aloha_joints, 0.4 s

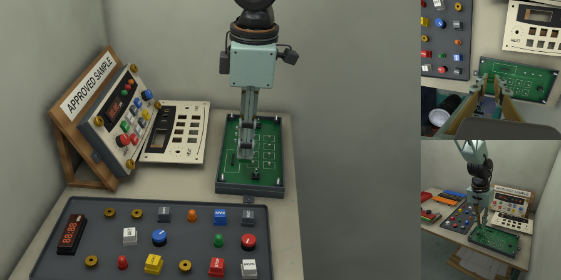R joints 6 35 115 2 30 -9, 716 -67 99, 1 1 -100, 3 -100 -1, 21. Torso joints 145. Base. Camera 706 673 604, 10 -83 -56, -99 -12 0
[0.105, 0.610, 1.999, 0.030, 0.525, -0.163, 0.12, 0.145, 0.000, 0.000, 0.000]

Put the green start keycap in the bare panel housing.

[0.160, 0.628, 2.033, -0.004, 0.478, -0.157, 0.06, 0.145, 0.000, 0.000, 0.000]
